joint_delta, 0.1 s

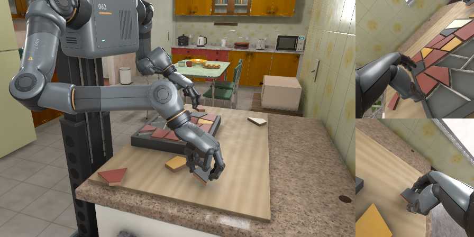R joints 18 39 -32 98 22 -59 35, 616 -231 50, 2 0 -100, 100 10 2, 38, tips 17 19 124, 26 72 124, 6 75 125, -13 40 61. L joints -21 31 -49 137 -33 -79 58, 357 128 87, 10 4 -99, -98 -14 -10, 78, tips 17 0 124, 28 -93 125, 6 -94 125, -13 -40 67. Torso joints 882. Base. Camera 846 -752 414, -47 80 -36, 86 51 2

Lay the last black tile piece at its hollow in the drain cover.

R504539497560560486457485t501513497i500494499m500492498r500501498 L523559559533626547418482t500489500i499510500m500510500r500500500 B500500500
